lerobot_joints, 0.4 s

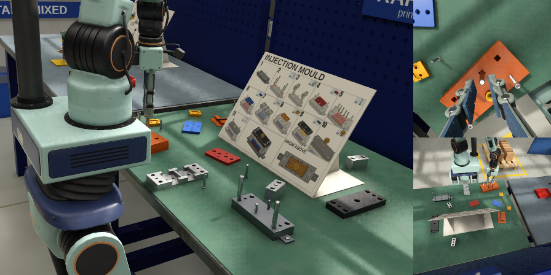R joints -32 17 15 135 -9 30 75, 259 241 109, 0 0 -100, -34 -94 0, 23. Torso joints 431. Base. Camera -287 -876 548, 52 76 -39, 84 -53 8
{"j1.pos": -32.2, "j2.pos": 16.8, "j3.pos": 15.5, "j4.pos": 134.6, "j5.pos": -9.0, "j6.pos": 29.5, "j7.pos": 74.6, "grip.pos": 17, "t1.pos": 430.6, "forward.pos": 0.0, "left.pos": 0.0, "turn_left.pos": 0.0}

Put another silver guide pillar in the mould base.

{"j1.pos": -34.4, "j2.pos": 21.7, "j3.pos": 13.2, "j4.pos": 135.2, "j5.pos": -11.9, "j6.pos": 24.1, "j7.pos": 77.2, "grip.pos": 17, "t1.pos": 430.6, "forward.pos": -0.1, "left.pos": 0.0, "turn_left.pos": 0.0}
